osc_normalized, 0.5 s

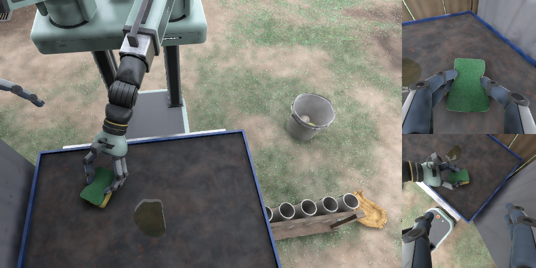R 559 -220 219, 34 27 -90, 70 -72 5, 126, tips 0 -75 146, 12 74 147, -12 74 147. L 651 -71 31, 66 -38 -65, -50 -86 0, 42, tips 0 29 146, 12 -30 147, -12 -32 147. Camera 926 133 706, -50 11 -86, 15 99 4

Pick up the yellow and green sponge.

[0.000, 0.000, 0.000, 0.000, 0.000, 0.000, -1.00, 0.000, 0.000, 0.000, 0.000, 0.000, 0.000, 0.000, 0.000, 0.000, 0.187, 0.225, 0.155, 0.001, 0.001, 0.014, 0.53, 0.000, 0.006, 0.003, 0.000, -0.007, 0.001, 0.000, -0.008, -0.002]
